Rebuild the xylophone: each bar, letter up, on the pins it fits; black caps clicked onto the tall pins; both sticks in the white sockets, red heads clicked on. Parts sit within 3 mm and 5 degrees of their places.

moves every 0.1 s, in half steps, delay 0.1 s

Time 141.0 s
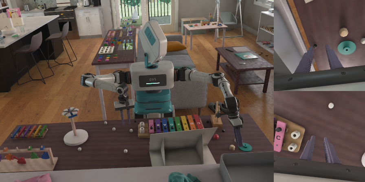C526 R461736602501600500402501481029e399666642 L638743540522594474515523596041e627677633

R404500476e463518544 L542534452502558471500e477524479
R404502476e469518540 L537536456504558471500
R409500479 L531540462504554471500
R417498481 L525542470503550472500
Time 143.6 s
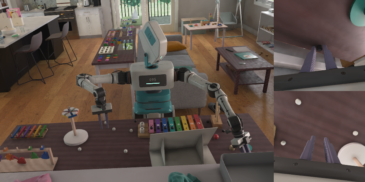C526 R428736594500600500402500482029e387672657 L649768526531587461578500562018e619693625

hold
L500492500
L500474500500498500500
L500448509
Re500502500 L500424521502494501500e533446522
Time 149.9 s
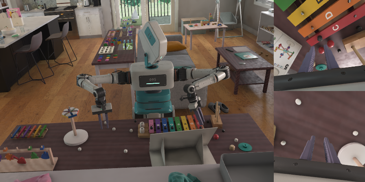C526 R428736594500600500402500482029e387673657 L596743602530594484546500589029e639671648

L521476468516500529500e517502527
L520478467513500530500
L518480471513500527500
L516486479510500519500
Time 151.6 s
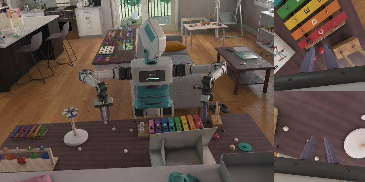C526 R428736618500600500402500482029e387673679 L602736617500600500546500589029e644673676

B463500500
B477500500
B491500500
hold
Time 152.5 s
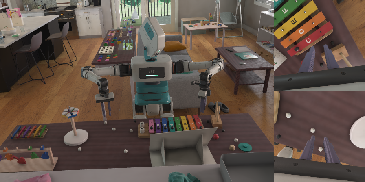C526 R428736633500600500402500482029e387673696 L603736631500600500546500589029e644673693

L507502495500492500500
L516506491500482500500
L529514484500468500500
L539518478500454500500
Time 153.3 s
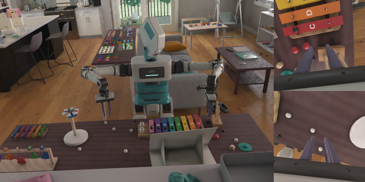C526 R428736633500600500402500482029e387673696 L614741624500600500501500600041e644675693

L547522471500442500500e494498490
L546522473498442499500
L544526473499442497500
L540528476501442498500
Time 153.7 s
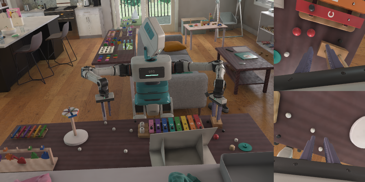C526 R428736633500600500402500482029e387673696 L624746618499600500457500590041e643676691

L537530477500444500500
L535532478498444499500
L527534483498446499500e493508487
L520534488500450500500e491502486
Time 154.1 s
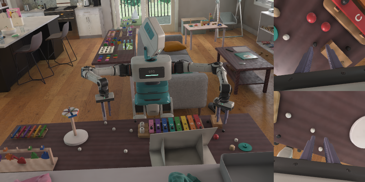C526 R428736633500600500402500482029e387673696 L633752613500600500422500563041e641678687

L513528493500462500500e495504493
L505520496498478499500
L503510499498490499500
hold
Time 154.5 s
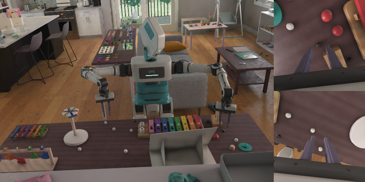C526 R428736633500600500402500482029e387673696 L636759611500600500407500537041e640679685

L500500500
hold
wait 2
L500510500
L500522500
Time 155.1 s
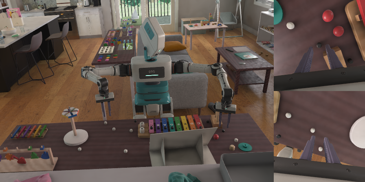C526 R428736633500600500402500482029e387673696 L636759611500600500407500536041e640679685

L501534498
L500538500
L500534500
L500524500
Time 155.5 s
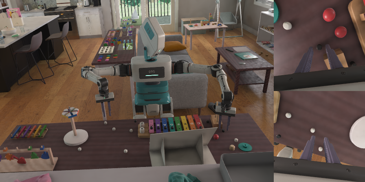C526 R428736633500600500402500482029e387673696 L636766611500600500407500536041e640682684

hold
L500502500
hold
hold
L500500500502500501460
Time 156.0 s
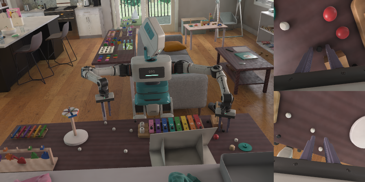C526 R428736633500600500402500482029e387673696 L636769611500600500407500537041e639683684

hold
hold
hold
hold
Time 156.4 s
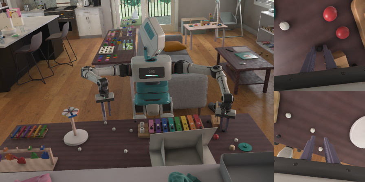C526 R428736633500600500402500482029e387673696 L636769611499600500407499536018e639683683

hold
L500492500
L500478500
L494458499
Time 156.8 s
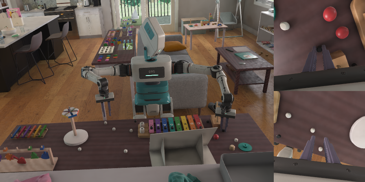C526 R428736633500600500402500482029e387673696 L636768611500600500407499537017e639683683

L484436500
L465426497
L441432496e490468493
L421446494501500498500e483468484
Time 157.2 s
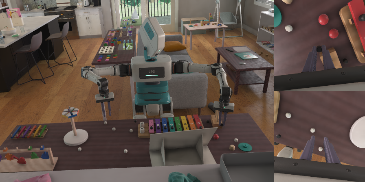C526 R428736633500600500402500482029e387673696 L630754610499600500407500536017e640679684

L411460493e479474480
L405472495
L402480493
L402488493
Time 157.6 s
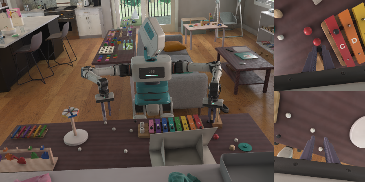C526 R428736633500600500402500482029e387673696 L610745609501600500407501536017e635673680

L402494493e463488464
L404504492499500502500e462490466
L411514493e462498466
L434524496e471506473
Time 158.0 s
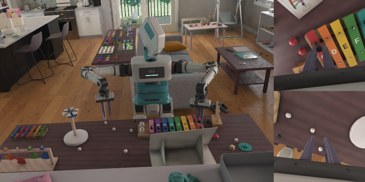C526 R428736633500600500402500482029e387673696 L589745607501600500407501536017e627671672

L465528497e485510485
L486524497e494508494
hold
L500500500
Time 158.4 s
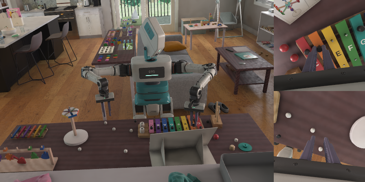C526 R428736633500600500402500482029e387673696 L581750606500600500407500536017e623672668

hold
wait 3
L501500498
hold
hold
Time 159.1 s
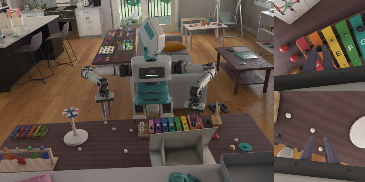C526 R428736633500600500402500482029e387673696 L582750606500600500407500536017e623672668

hold
L500510500
L500520500
L500524500
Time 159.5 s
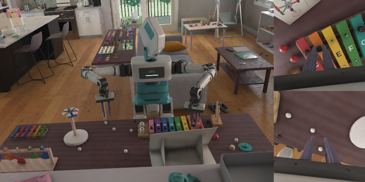C526 R428736633500600500402500482029e387673696 L582752606500600500407500536017e623673668

L500524500
L500522500
L500522500
L500530500
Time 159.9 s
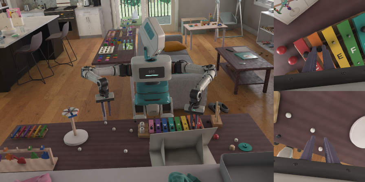C526 R428736633500600500402500482029e387673696 L581755606500600500407500536017e623675668

L500538500
L500540500
hold
hold
L500518500
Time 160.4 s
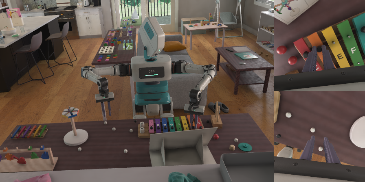C526 R428736633500600499402500482029e387673696 L581755606500600499407500536017e622675667

L500500500
L500496500
hold
hold
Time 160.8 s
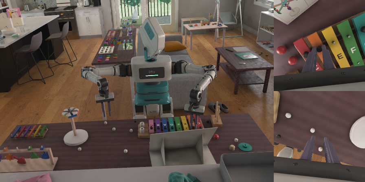C526 R428736633500600500402500482029e387673696 L581755606500600500407500536017e623675668

hold
L500494500500500500512
hold
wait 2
L500496500
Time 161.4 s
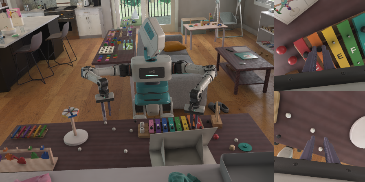C526 R428736633500600500402500482029e387673696 L581755606500600500407500536021e623675668

hold
L500500500
L500484500
L502468501500504500500e502480505
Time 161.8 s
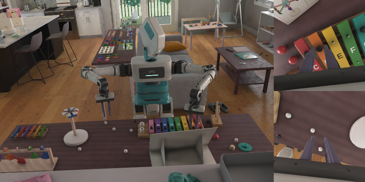C526 R428736633500600500402500482029e387673696 L582754606500600500407500536029e623675668

L510458510500520500500
L522454523500538500512
L538468539500552500500
L551488552500560500500
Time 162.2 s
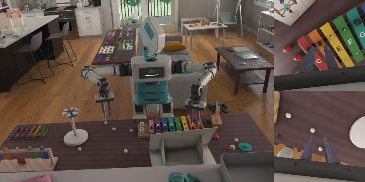C526 R428736633500600500402500482029e387672696 L584746608500600500413500550029e626671671

L558502561500564500500
L564510564501564498500e557512567
L566516567503562499500e552514569
L566518567503562499500e549518574
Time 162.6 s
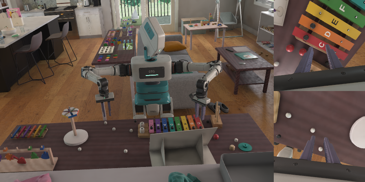C526 R428736633500600500402500482029e387673696 L597745621500600499446501584041e638673684

L564524566501564498500
L558530561500564500500
L550538551502560501500
L540542540503554499500
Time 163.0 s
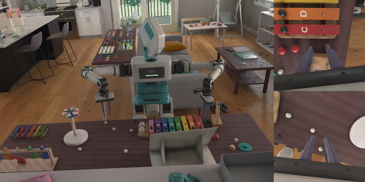C526 R428736633500600500402500482029e387673696 L611750636500600499492501600041e648679701

L523538524501542498500
L510530510500528500500
L504516502500514500500
L502504501
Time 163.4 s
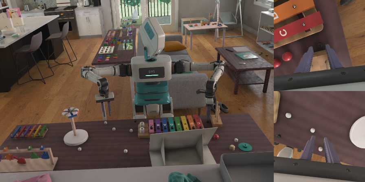C526 R428736633500600500402500482029e387673696 L616758642500600500525500597041e651683708

hold
hold
L500510500
L500522500
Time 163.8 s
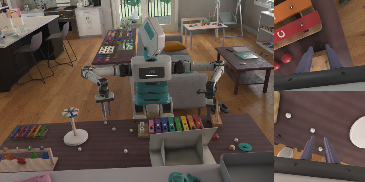C526 R428736633500600500402500482029e387673696 L617759642500600500526500596041e651683708

L500534500
L500540500
L500534500
L500524500
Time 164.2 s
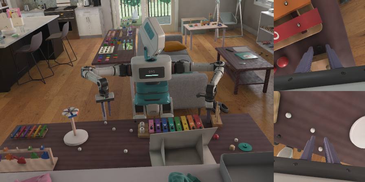C526 R428736633500600500402500482029e387673696 L617767642500600500526500597041e651684707

L500512500
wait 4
L500500500500500500460
hold
hold
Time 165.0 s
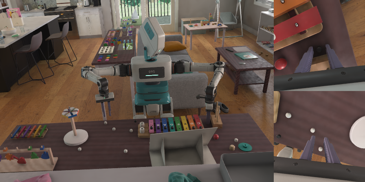C526 R428736633500600500402500482029e387673696 L617769642500600500526500597041e651685707

hold
hold
hold
L500490500
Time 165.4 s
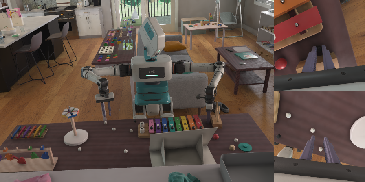C526 R428736633500600500402500482029e387673696 L617769642500600500526500597017e651685707

L500476500
L494454494
L483432489e495480488
L466424475e487470466
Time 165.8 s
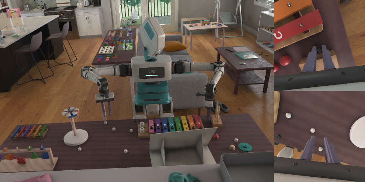C526 R428736633500600500402500482029e387673696 L616761641500600500526500597017e651684707

L447432460e477466445
L432448450
L423464445
L418476440
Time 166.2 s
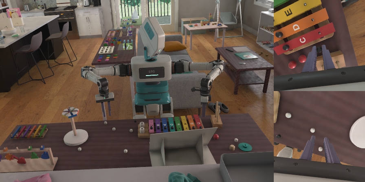C526 R428736633500600500402500482029e387673696 L603748632500600500526500597017e646677696

L417484440
L417488440e438480426
L417492440e431480429
L420502441
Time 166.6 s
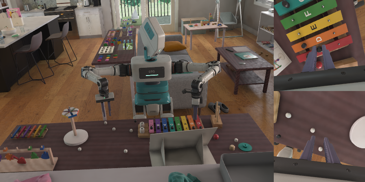C526 R428736633500600500402500482029e387673696 L584744618500600501526499597017e633672678

L426516444
L443526458
L468530476
L490524490
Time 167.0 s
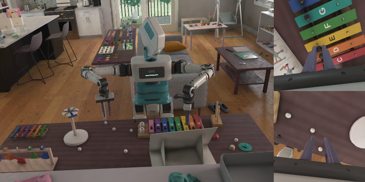C526 R428736633500600500402500482029e387672696 L570748608500600501526499596017e619672665

L497512496
hold
hold
hold
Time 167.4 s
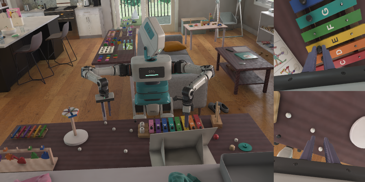C526 R428736633500600500402500482029e387672696 L569751607500600500526500597017e617674664

L502508501
L502518501
L501522503
L499522502
L500524500
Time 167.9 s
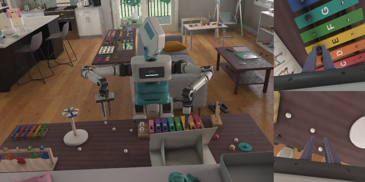C526 R428736633500600500402500482029e387672696 L569754607500600500526500597017e618675664

L500524500e496502498
L502528501
L502536501
L501538503
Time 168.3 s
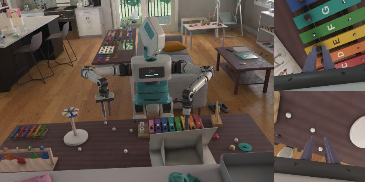C526 R428736633500600500402500482029e387672696 L569755607500600499526501597017e617675664

hold
hold
L501516503
L502498501
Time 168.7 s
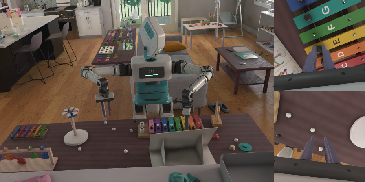C526 R428736633500600499402500482029e387673696 L569755607500600499526501597017e617676664

L501494503
hold
hold
hold
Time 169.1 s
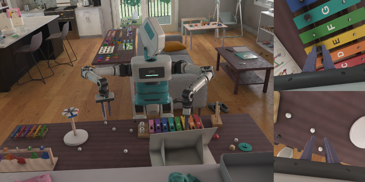C526 R428736633500600500402500482029e387673696 L569755607500600500526500597017e618676664

L500492500500500500511
hold
hold
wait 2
L500504500
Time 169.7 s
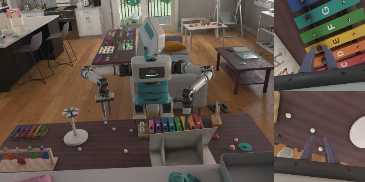C526 R428736633500600500402500482029e387672696 L569754607500600500526500597028e618675664

L500502500
L500486500
L497466501
L487444507
